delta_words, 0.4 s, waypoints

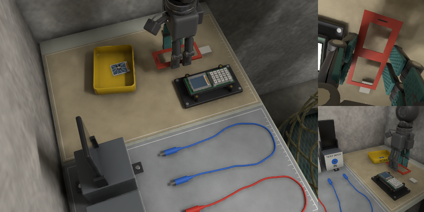R 40 607 491, -1 100 -1, -30 1 95, 49. Base. Camera 656, -1 87 49, 100 1 0

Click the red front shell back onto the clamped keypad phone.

R right 60 up 16 near 57 tipaway 0 close 8 B500500500
